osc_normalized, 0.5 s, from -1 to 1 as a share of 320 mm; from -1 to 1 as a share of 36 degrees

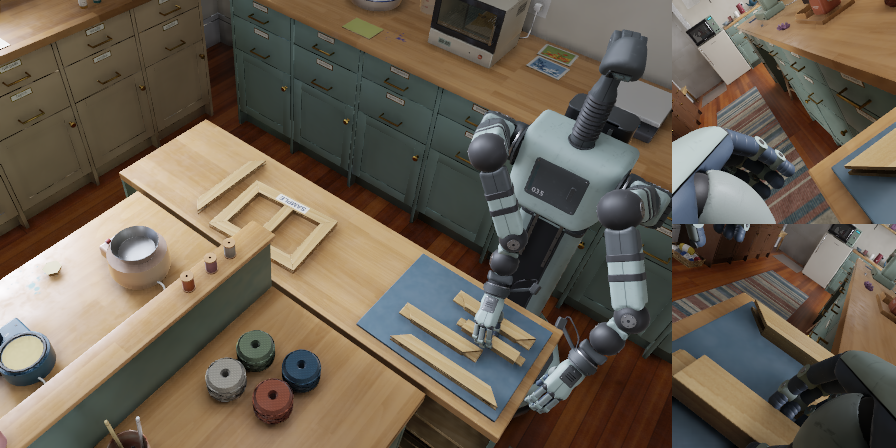R 487 70 34, 7 32 -94, 100 0 8, 29, tips 13 19 105, 18 60 106, 4 61 105, -11 60 102. L 589 218 91, 10 -31 -95, -100 -2 -9, 48, tips 13 -9 105, 18 -69 105, 3 -70 105, -10 -70 102. Base. Camera 1411 195 1303, -56 -39 -73, -62 78 6

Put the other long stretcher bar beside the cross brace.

[0.008, -0.165, 0.122, 0.000, 0.000, 0.000, 0.69, -0.001, 0.001, 0.001, -0.002, -0.004, -0.001, 0.000, 0.000, 0.000, 0.000, -0.005, -0.002, 0.043, -0.234, -0.014, -0.005, 0.004, 0.014, -0.20, 0.000, 0.000, 0.000, 0.000, 0.000, 0.000, 0.000, 0.000, 0.000, 0.000, 0.000, 0.000, 0.000, 0.000, 0.000]
